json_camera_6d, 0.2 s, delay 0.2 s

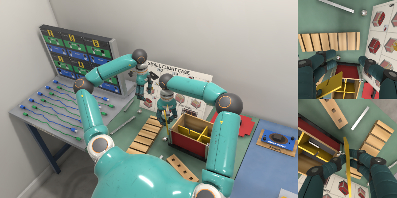R 85 109 1269, 3 78 63, -100 6 -3, 0, tips 0 -9 145, 12 8 146, -12 8 146. L -15 -23 1380, 12 76 64, 53 -60 60, 44, tips 0 31 145, 12 -30 147, -12 -30 147. Base. Camera 1124, -12 -75 -65
{"right": {"position": [0.085, 0.109, 1.269], "rotation": [0.062, 0.625, -0.778, -0.998, 0.063, -0.029], "gripper": 0.000, "thumb": [0.000, -0.009, 0.145], "index": [0.012, 0.008, 0.146], "middle": [-0.012, 0.008, 0.146]}, "left": {"position": [-0.015, -0.023, 1.380], "rotation": [-0.842, -0.268, 0.468, 0.526, -0.599, 0.604], "gripper": 0.044, "thumb": [0.000, 0.031, 0.145], "index": [0.012, -0.030, 0.147], "middle": [-0.012, -0.030, 0.147]}, "base": [0.000, 0.000, 0.000]}

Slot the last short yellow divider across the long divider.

{"right": {"position": [0.149, 0.099, 1.277], "rotation": [-0.389, 0.594, -0.704, -0.921, -0.237, 0.309], "gripper": 0.000, "thumb": [0.000, 0.016, 0.131], "index": [0.012, -0.011, 0.136], "middle": [-0.012, -0.012, 0.136]}, "left": {"position": [-0.015, -0.023, 1.380], "rotation": [-0.842, -0.268, 0.468, 0.526, -0.598, 0.604], "gripper": 0.044, "thumb": [0.000, 0.032, 0.145], "index": [0.012, -0.030, 0.146], "middle": [-0.012, -0.030, 0.147]}, "base": [0.000, 0.000, 0.000]}
